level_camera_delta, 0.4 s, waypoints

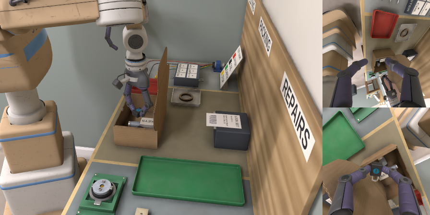R -68 517 767, 0 100 0, -74 0 67, 22, tips 0 -20 146, 0 19 146. L -155 453 1148, 27 85 -45, 95 -30 1, 40, tips 0 29 146, 0 -28 146. Base. Camera 1463, 1 55 83, 100 -1 0

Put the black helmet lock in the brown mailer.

R509502622500444500485t500516494i500479492 L500500501500500500499t500500500i500500500 B500500500
